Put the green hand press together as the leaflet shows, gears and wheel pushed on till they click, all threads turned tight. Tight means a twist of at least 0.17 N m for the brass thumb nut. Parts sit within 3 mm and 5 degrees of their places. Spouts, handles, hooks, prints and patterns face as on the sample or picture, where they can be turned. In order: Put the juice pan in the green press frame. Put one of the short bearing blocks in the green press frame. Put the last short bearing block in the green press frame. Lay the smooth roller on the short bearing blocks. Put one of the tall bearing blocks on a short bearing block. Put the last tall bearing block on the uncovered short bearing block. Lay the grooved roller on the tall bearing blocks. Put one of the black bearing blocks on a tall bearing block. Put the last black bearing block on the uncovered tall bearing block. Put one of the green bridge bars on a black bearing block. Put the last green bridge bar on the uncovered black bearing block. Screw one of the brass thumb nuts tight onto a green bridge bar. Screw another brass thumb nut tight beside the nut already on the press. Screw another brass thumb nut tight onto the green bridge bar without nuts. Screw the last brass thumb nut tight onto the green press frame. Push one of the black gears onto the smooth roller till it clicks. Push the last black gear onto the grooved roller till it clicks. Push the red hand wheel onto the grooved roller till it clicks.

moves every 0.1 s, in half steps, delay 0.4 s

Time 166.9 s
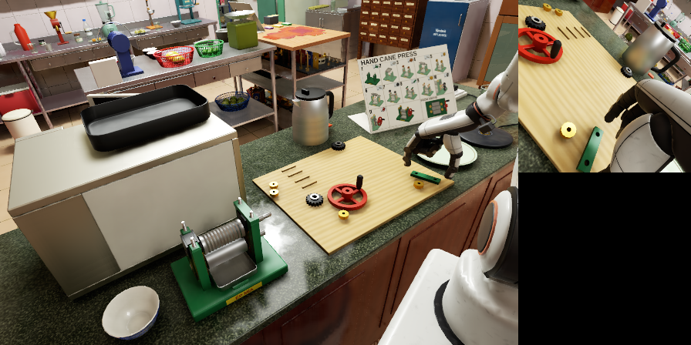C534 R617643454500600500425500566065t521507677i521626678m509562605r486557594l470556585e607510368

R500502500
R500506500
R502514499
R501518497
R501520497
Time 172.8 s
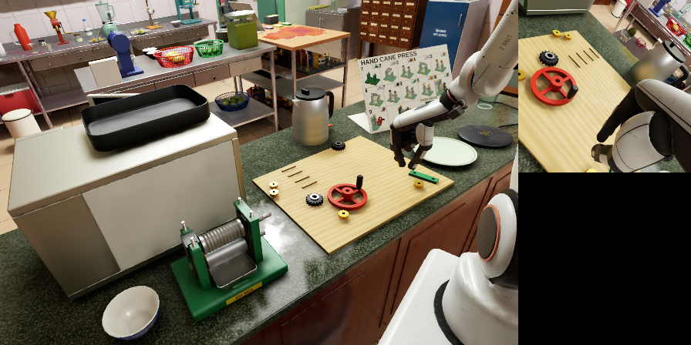C534 R594629442504600495428507570000t522554677i523579679m509562605r486557594l470555585e591497352

Rt501450501i502553498m497560564r495547572l498521559
Rt501455495i505540496m498571543r495585562l491570562
Rt501471494i504518497r496575531l487585532
Rt500483496i505513497m501521501r502539504l492564498
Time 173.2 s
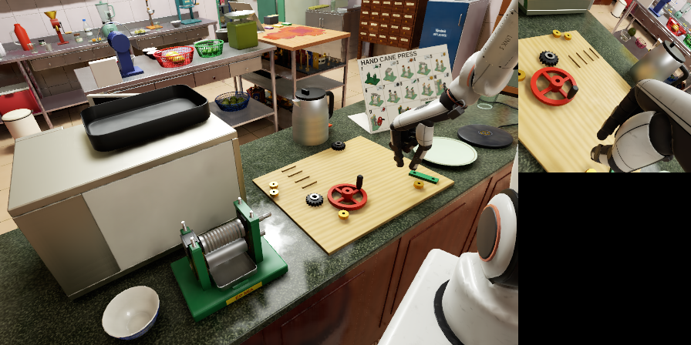C534 R594629442504600495428507570013t521543680i522592682m508562622r486555602l470554587e591497352

Rm500516499r502516498l500524493
Rr501511498l502507497
Rt500501500i501499500m500498500r500502499l501503498
R503492498500498500500t500506501i500493501m500488500r500492500l500499501
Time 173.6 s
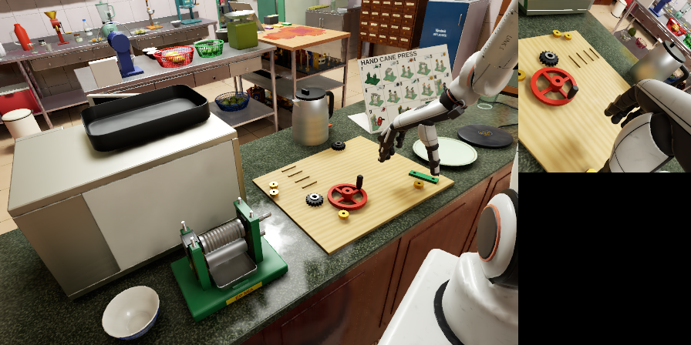C534 R594629442504600495428507570128t522488676i527640679m505636679r481637675l460629653e591497352

R508482497501494502500t500511501i500489500m500488500r500488500l500494503
R523498499502480503500t500515501m500488500r500489500l500491504
R539528498503466505500t500513500i500497498m500488500r500489500
R548552499504460507500t500512500i500494499m500488500r500488500l500494503
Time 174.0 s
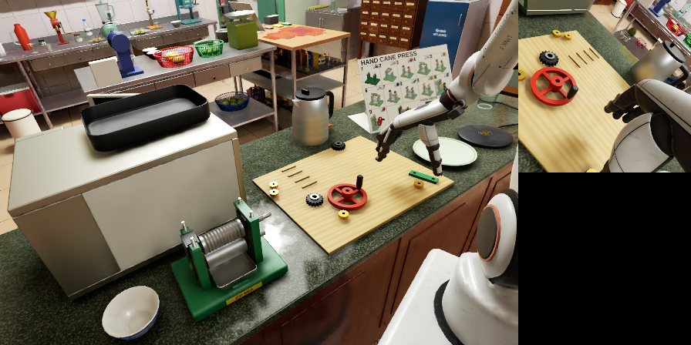C534 R594629442504600495428507569136t522486675i530644678m506643678r482646673l461643648e591497352

R545558499504460507500t500512500i500488500m500488500r500488500l500493503
R532550498502472503500t500512500i500488500m500488500r500488500l500490503
R516536499501486502500t500511500i500488500m500488500r500488500l500490501
R506518498500494500500t500510500i500488500m500488500r500488500l500488500
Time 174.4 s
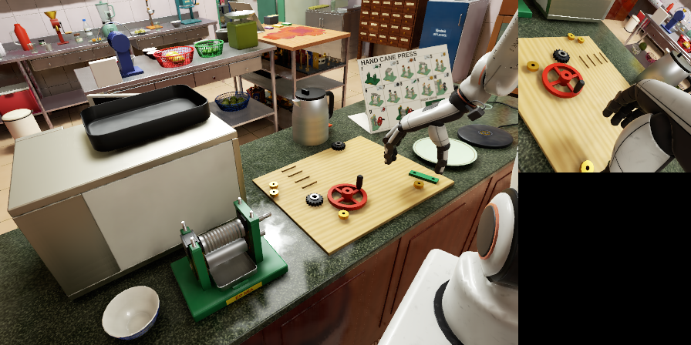C534 R600631442502600498417503555106t522503677i530634678m506626678r483630673l461634652e595499355

Rt500510500i500488500m500488500r500488500l500490499
R499498498t500509500i500488500m500488500r500488500l500489500
Rt500509500i500488500m500495500r500488500l500488500
Rt500509500i500488500m500495500r500495500l500488500
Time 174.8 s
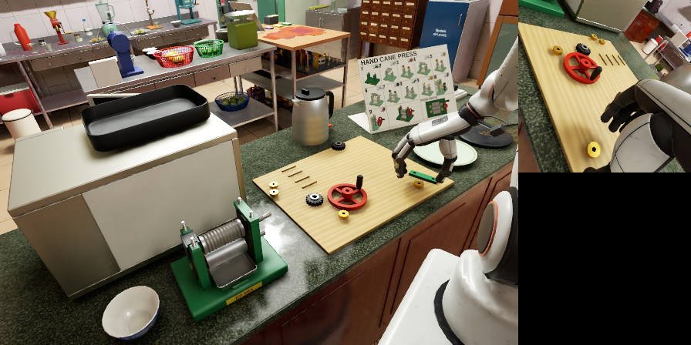C534 R606641442499600500408499539075t522518677i530618678m506610678r483614673l461621655e604507366

Rt500510500i500495500r500495500l500495500
Rt500503500i500495500m500497500l500496500
Rt500504500
R499500498m500498500
